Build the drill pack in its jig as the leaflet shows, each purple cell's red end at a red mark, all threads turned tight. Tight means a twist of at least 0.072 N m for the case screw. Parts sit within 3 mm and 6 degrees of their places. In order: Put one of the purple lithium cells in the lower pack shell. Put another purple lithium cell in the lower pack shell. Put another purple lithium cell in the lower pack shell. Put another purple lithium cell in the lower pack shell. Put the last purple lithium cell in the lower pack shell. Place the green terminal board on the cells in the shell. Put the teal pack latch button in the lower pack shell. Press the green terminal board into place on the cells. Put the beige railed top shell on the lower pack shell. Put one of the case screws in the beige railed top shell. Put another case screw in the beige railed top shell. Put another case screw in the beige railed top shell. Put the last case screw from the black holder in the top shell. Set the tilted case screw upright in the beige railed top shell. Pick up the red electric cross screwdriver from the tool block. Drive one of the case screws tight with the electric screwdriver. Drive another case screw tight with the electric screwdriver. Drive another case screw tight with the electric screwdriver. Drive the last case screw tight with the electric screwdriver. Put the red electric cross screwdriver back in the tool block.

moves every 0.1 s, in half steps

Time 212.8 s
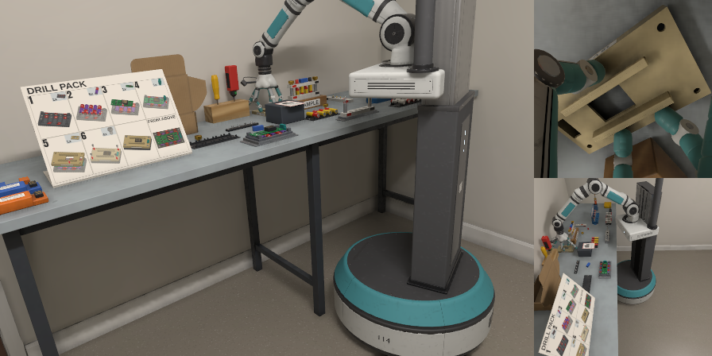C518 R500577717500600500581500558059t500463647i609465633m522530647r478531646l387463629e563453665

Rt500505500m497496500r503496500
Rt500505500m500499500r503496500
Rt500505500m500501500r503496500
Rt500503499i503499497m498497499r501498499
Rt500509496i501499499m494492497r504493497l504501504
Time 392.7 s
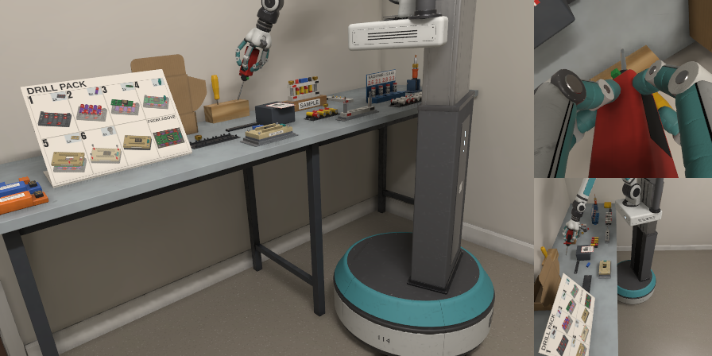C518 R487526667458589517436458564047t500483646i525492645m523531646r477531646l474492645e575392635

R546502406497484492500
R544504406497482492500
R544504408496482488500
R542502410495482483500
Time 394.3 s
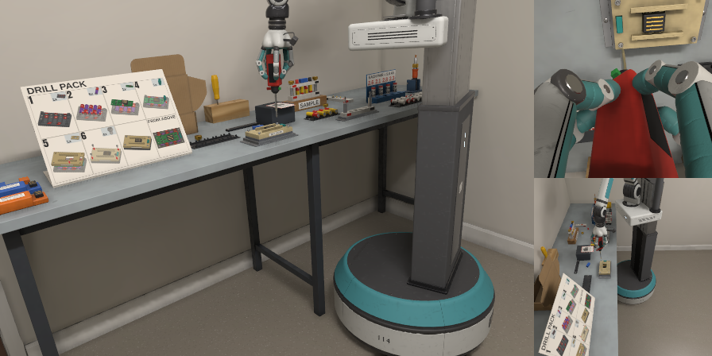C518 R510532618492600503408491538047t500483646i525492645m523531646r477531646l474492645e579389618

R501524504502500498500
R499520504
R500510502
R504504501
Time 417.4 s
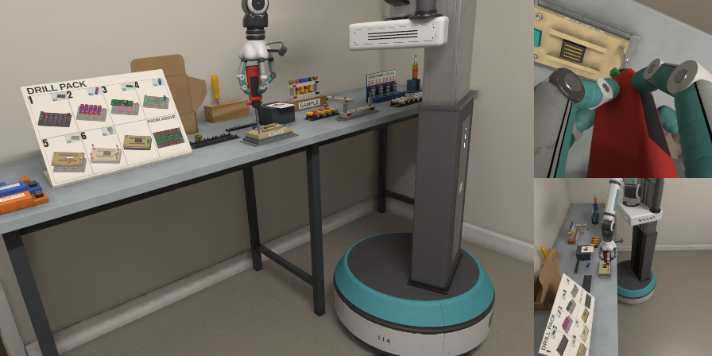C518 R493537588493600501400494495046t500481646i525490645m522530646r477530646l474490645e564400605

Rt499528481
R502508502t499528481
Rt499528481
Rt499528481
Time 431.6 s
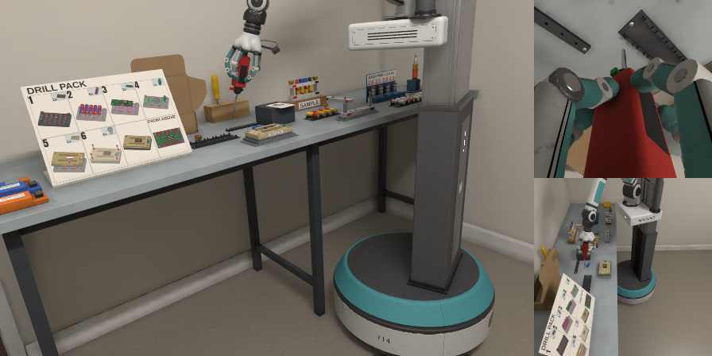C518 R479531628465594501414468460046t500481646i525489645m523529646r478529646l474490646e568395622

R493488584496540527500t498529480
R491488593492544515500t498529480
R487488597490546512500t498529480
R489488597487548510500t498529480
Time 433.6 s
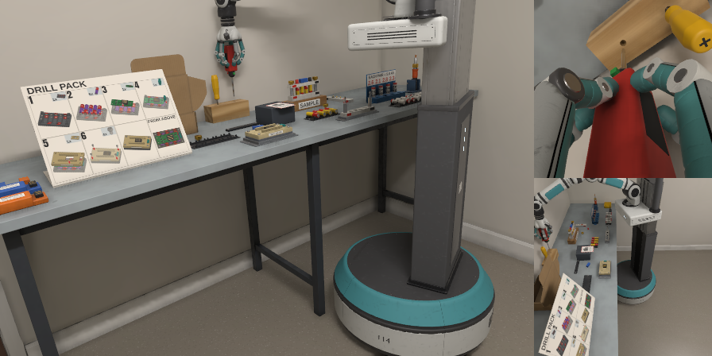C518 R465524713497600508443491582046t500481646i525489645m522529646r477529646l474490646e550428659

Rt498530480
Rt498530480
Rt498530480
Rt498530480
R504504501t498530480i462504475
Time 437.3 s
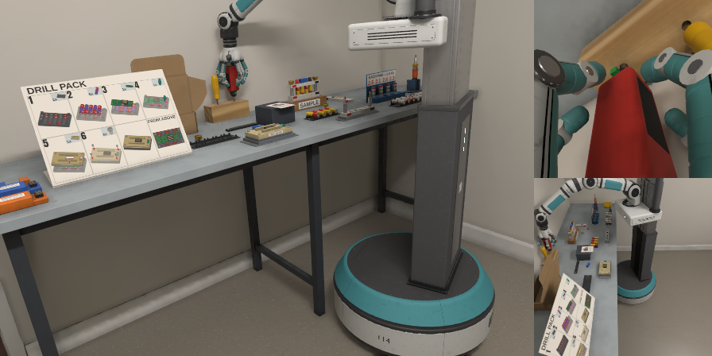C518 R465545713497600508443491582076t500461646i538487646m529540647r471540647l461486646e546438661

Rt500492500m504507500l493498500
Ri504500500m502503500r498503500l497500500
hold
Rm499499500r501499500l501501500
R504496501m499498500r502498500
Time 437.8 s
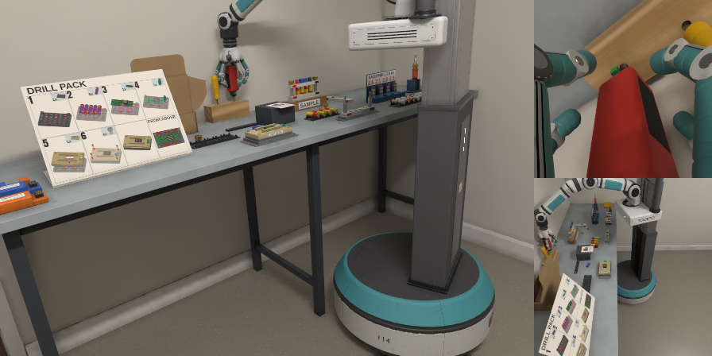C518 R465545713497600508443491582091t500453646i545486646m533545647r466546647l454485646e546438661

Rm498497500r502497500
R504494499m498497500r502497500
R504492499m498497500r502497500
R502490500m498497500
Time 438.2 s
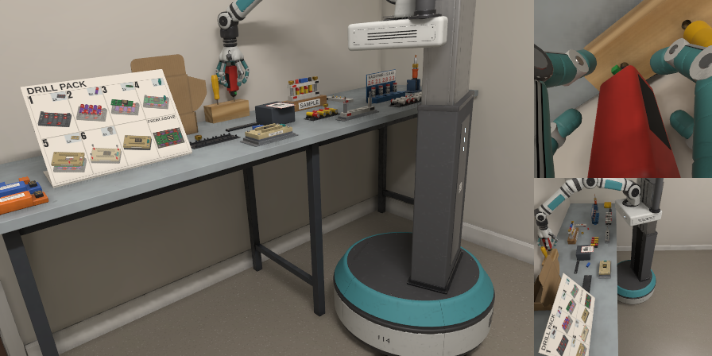C518 R465544713497600508443491582086t500453646i545486646m531542647r469543647l455486646e547437661

R502482500r502497500
R502470500m498497500r502497500
R504456501r502497500
R504442501m498498500r502497500
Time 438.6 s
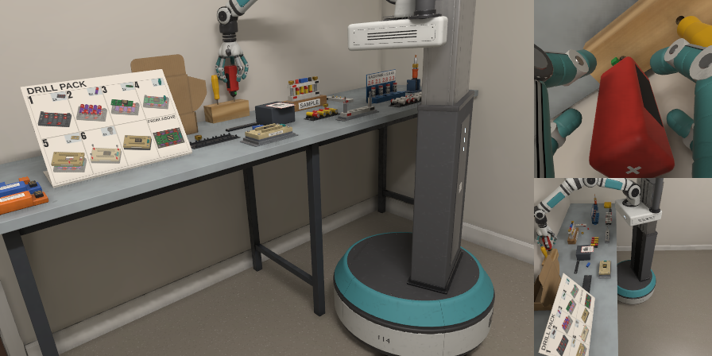C518 R465538713497600508443491582081t500453646i545486646m529540647r471540647l455486646e548434660

R504432499
R504430499m499499500
R506434497
R509444492
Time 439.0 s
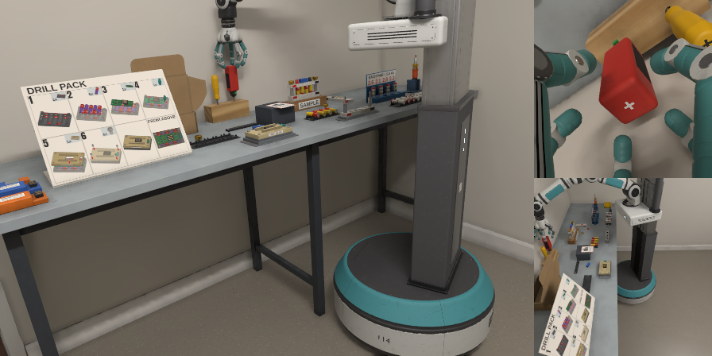C518 R465523713497600508443491582079t500453646i545486646m528539647r472538647l455486646e551427659

R514464475500498502500
R524488446504496510500
R530506424506496515500
R533510418507494521500
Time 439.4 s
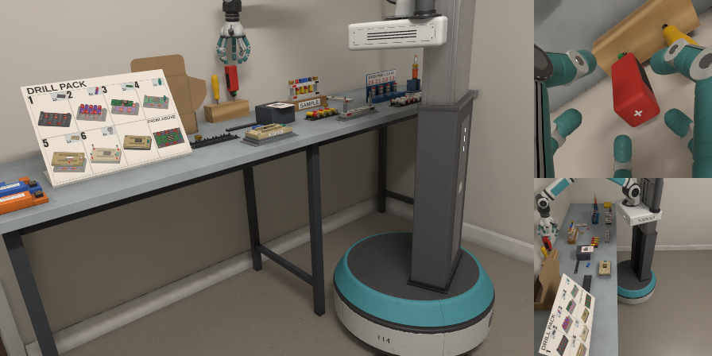C518 R469520702490599511442485580079t500453646i545486646m528539647r472538647l455486646e557413652

R532512420508494525500
R535514417509494531500
R538516411510494535500
R539514405507496531500
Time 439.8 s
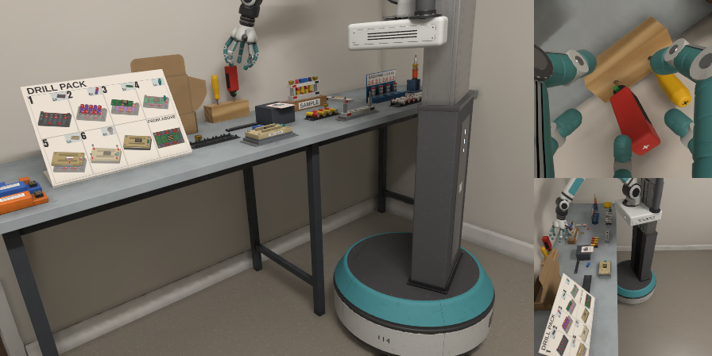C518 R476523683467593517444466575079t500453646i545486646m528538647r472538647l455486646e568399641

R539514405502496522500
R537516405498494511500
R535516405494494501500
R535514403491494495500
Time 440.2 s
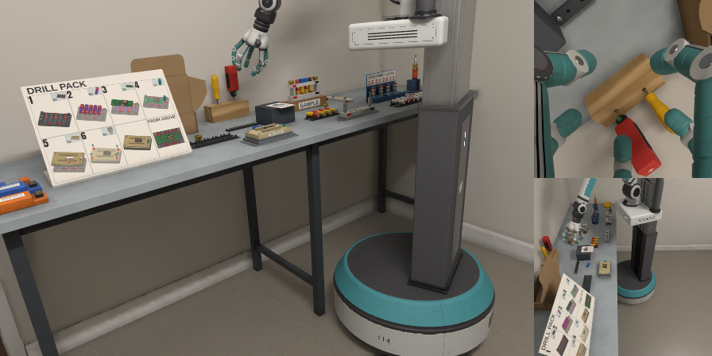C518 R484527662457589515445461574079t500453646i545486646m528538647r472538647l455486646e574393633

R535514403491494493500
R535514403491492493500
R535514403493492493500
R535514403493492493500
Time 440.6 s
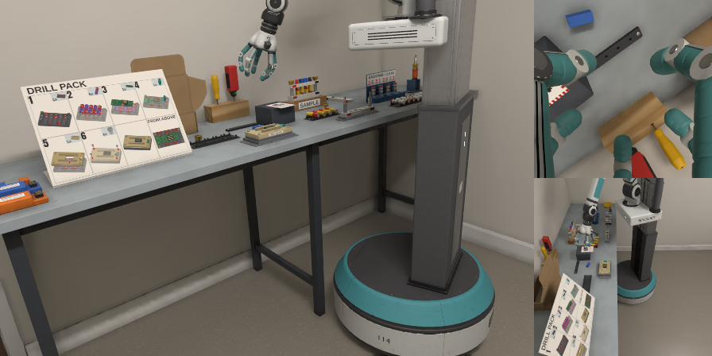C518 R492530641461592507439468573079t500453646i545486646m528538647r472538647l455486646e576391626

R535514403493490493500
R533514404493488493500
R533514404495488493500
R535514403495488493500
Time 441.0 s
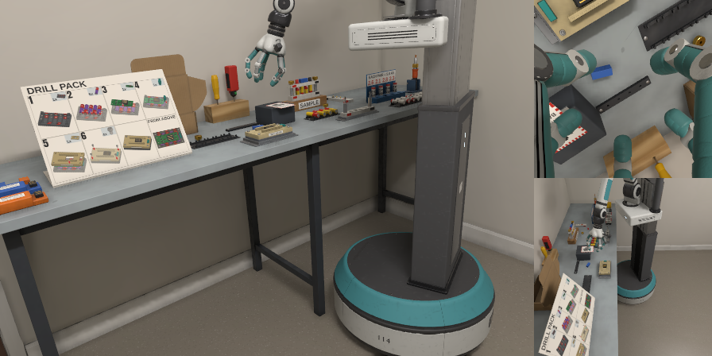C518 R500534619466594501432475569079t500453646i545486646m528538647r472538647l455486646e577390619

R535512403495486493500
R535514403495484495500
R535514403497482494500
R535514403497480494500
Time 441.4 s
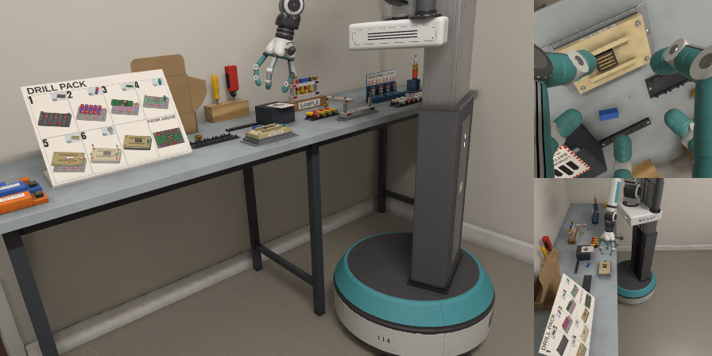C518 R507538598471596495423480561079t500453646i545486646m528538647r472538647l455486646e577390611

R535514403497480496500
R527510429498486498500
R513502469
R503498495500498498500
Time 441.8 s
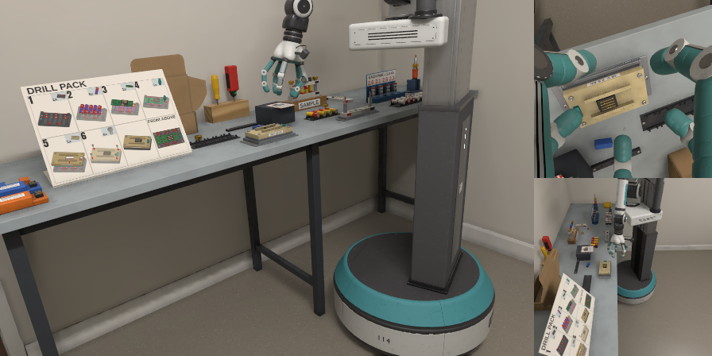C518 R513540583473596491417482553079t500453646i545486646m528538647r472538647l455486646e577391605

hold
hold
hold
hold
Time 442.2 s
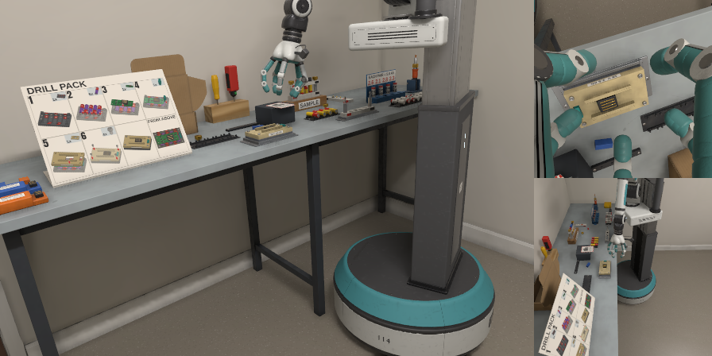C518 R513540583474596491417482552079t500453646i545486646m528538647r472538647l455486646e577391605

hold
R500498502
hold
hold
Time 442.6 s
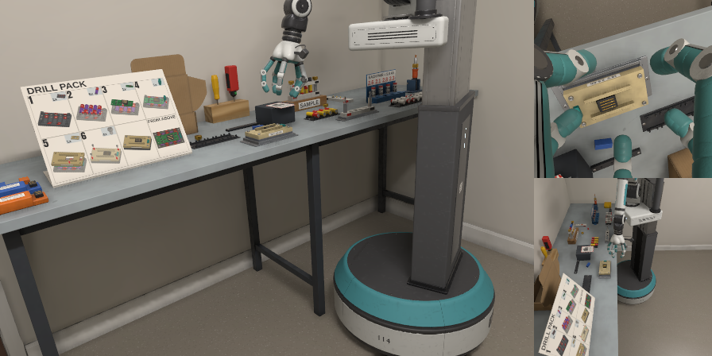C518 R513540583474596491417482552079t500453646i545486646m528538647r472538647l455486646e577391605

hold
hold
hold
hold
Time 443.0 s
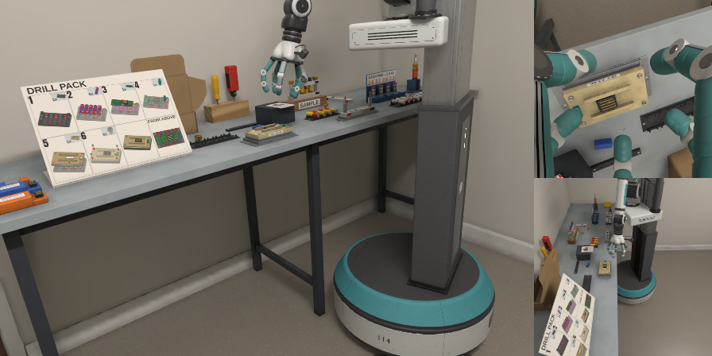C518 R513540583474596491417482552079t500453646i545486646m528538647r472538647l455486646e577391605

done
